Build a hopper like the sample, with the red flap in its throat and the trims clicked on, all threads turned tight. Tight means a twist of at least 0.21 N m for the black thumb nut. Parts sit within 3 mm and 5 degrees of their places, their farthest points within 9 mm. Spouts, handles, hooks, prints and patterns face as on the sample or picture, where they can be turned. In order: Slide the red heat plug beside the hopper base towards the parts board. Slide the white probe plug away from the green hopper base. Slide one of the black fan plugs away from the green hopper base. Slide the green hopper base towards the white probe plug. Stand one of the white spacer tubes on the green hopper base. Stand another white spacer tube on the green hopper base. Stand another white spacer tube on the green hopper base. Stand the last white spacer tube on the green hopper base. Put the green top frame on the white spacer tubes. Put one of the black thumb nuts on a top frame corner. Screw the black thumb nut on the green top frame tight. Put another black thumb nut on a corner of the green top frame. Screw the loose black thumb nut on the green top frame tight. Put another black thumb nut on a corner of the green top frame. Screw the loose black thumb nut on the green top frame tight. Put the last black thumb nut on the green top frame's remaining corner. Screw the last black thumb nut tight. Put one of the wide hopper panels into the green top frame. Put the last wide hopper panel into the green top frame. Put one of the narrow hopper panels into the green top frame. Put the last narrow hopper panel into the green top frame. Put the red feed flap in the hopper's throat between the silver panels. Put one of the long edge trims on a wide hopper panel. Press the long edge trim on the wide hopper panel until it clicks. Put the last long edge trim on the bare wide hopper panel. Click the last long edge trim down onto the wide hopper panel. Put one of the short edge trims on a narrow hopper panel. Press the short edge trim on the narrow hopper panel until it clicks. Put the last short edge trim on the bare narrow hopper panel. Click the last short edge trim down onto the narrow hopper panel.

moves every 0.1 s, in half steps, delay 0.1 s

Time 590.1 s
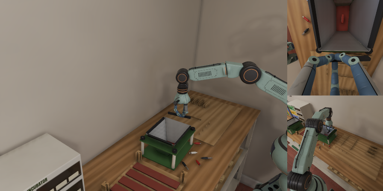C527 R561684548507600494457508590005t500492645i506502646m485507646e640609533

B500507500
hold
hold
hold
Ri485495491m517490490
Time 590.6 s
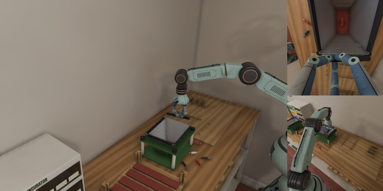C527 R560684547507600494457508590005t500492645i506502646m485507646e639609532

hold
hold
Ri486493490m517492490
hold
hold
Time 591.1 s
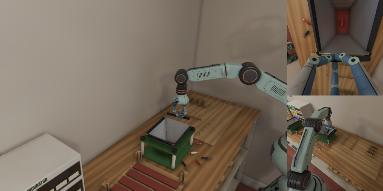C527 R560684546507600494457508590004t500492645i506502645m485507646e639609531

hold
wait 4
R504514502503498504500
R508528502505498507500
R508528502504498506500
R504524500502498505500
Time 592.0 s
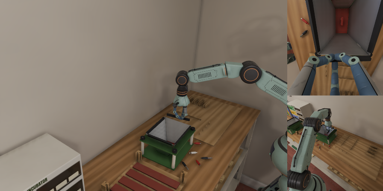C527 R561688547504600496456505590004t500492645i506502645m486507646e641605531

R502520501
R500516500
R500510500i485494491m516491491
R500504500
R501502503
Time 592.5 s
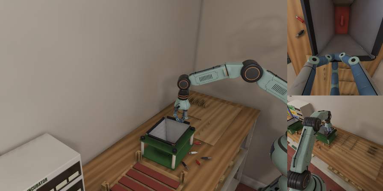C527 R561692547502600497455504589005t500492645i506502645m485507646e641605531

R501504503
R501504503
R501504503
R503504504
R504504502
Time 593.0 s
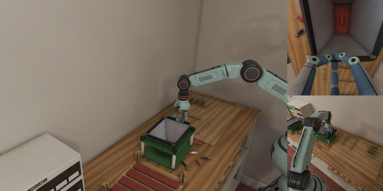C527 R561693547502600497455504589005t500492645i506502645m485507646e641605531

R501502503
R501502503
hold
hold
hold
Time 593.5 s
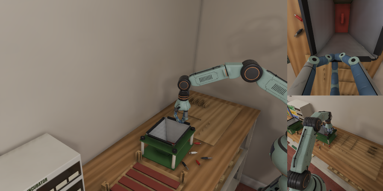C527 R562694548502600497455504589005t500492645i506502645m485507646e641605532

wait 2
R497500505492500507500t500507496i488496493m513492493
R496500509482500514500t500506497i490497494m511493494
R499502511478500514500t500504498i491498495m510495495
R501502507478500514500i493498496m509495496
R501504503483500512500t500503499i493499497m508496497
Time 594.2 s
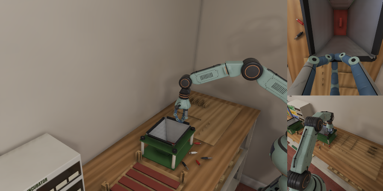C527 R561694549493599484455511588005t500491645i506502645m485507646e644603537

R502502501487500509500i494499497
R500502500m508496496
R499502497497500501500m507496496
Rt500502499
R500502500i495499498m507496497
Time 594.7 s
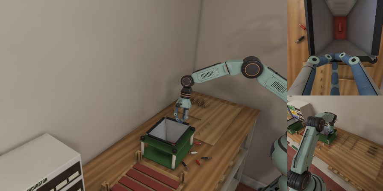C527 R561694549488596476454516587006t500491645i506503646m484508647e645603539

hold
hold
hold
hold
hold
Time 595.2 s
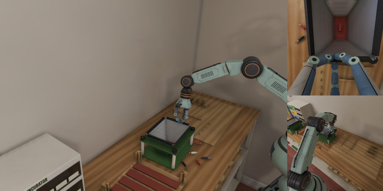C527 R561695549488596476454516587007t500491646i507503646m484508647e645603539

Rt500501500i497500499m504498499
Rt500501500i499500500m501500500
Rt500498500i502501500m498501500
Rt500496500i504502500m497502500
Rt500493500i508505500m496503499
Rt500494500i508505500m497502499
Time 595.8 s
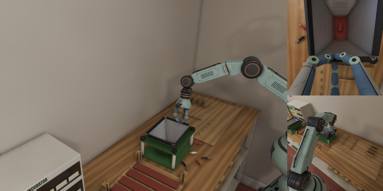C527 R561695549488596476454516587013t500488646i509504646m482510647e645603539

Rt500495500m501500499
Rt500498501m504498500
R502492501t500499501i501501501
R501480503
R498470508i500501500
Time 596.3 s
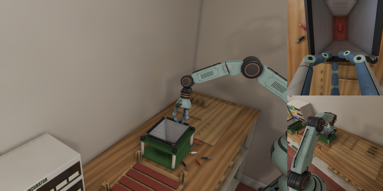C527 R561693549488596476454516587021t500482647i516509647m483509647e645602539

R495468515504500500500m501500500
R489468522507500499500
R486472524507500499500
R488482521505500498500
R493492510
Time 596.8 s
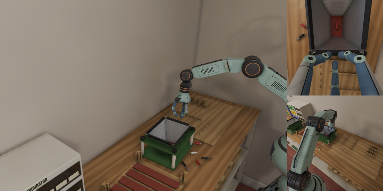C527 R559685554488597481454512588021t500482647i516509646m484509647e645603539

hold
hold
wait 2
Rt500505500i496498500m505497500
hold
Rt500506500i496498500m505497500
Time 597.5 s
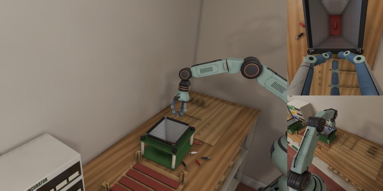C527 R558685555489598481454512588014t500486647i514508646m487507647e645603539

Rt500506500i496498500m505497500
Rt500505500i496498500m505497500
Rt500506499i496497500m506497499
Rt500505500i496497500m505497499
Ri496497500
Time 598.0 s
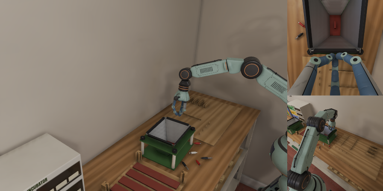C527 R558685555489598481454512588001t500493647i509505647m493504647e645603539

Ri495497499
Rt500505498i495497498m506496497
R500506500t500506497i494497497m507495496
R501520503i495497497
R501528503500502500500
R500528500i495497497m507495496
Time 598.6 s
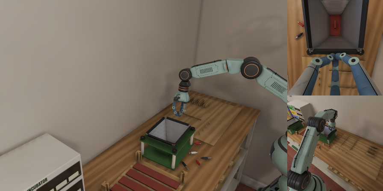C527 R558688555489598481454512588000t500494648i507504647m494504648e644604540

R499524497
R497518496
R497514496
R497514496m507496496
R498516495t500507496i492495495m509494494
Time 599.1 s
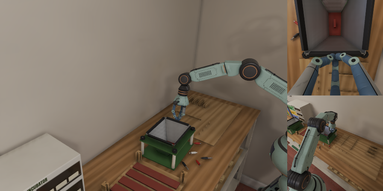C527 R558692555489598481455512588000t500494647i507505647m494504648e643606540

R495518496t500512493i486492491m515490490
R495520496t500515492i483489488m519488487
hold
R496516498
R499508502
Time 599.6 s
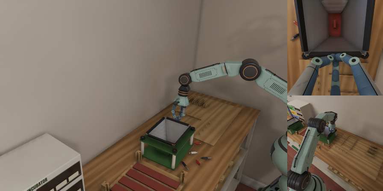C527 R558693554488597481455512588000t500495646i506505646m495505647e643606540

R500496504
R502480505
R504466506t500514492
R503458504
R500468500
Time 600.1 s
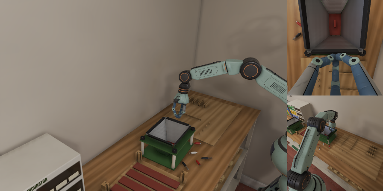C527 R558686555489598481455511588000t500495647i506504646m495505647e644604540

R498486499
hold
R500500500
Rt500508495i491494494m511493493
Rt500503498i496498498m505496497
hold
Rm505497497
hold
R500492500t500501498i498499498m503498497
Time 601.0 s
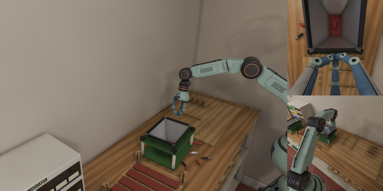C527 R558685555489598481455512588000t500494647i507505647m494505648e645603539

R503476499t500489500i508505500m492504500
R511460496503500499500t500476500i518511500m480511500
R524452492506500496500t500474500i521512501m478513500
R543450485510500494500i515508500
R561450481513500491500t500493500m492504500
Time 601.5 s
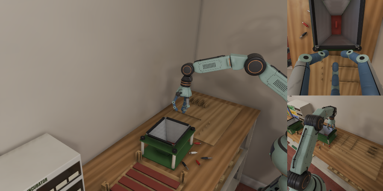C527 R563674554491599486455509589047t500467647i526516647m474516647e650595536

R571450479514500489500t500499500m497501500
R573454478514500489500
R563460480513500491500
R546470484511500492500t500501500m500499500
R526484493505500494500
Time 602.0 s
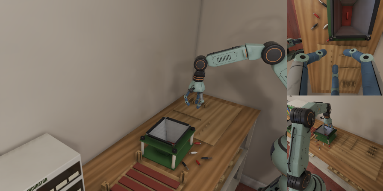C527 R581663549498600498455501590051t500466647i529517647m471517647e663579529

R511494496
hold
R500500500
hold
hold
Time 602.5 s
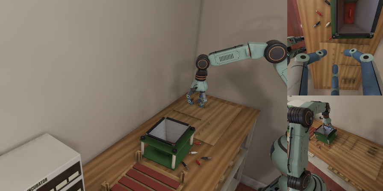C527 R582662548500600499455501589050t500467647i529517647m471516647e664578528

hold
hold
hold
hold
hold
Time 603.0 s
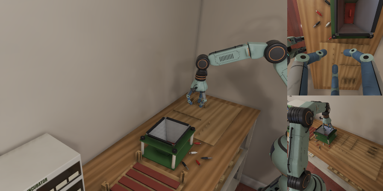C527 R582662548500600499455501589050t500467647i529517647m471516647e664578529

done
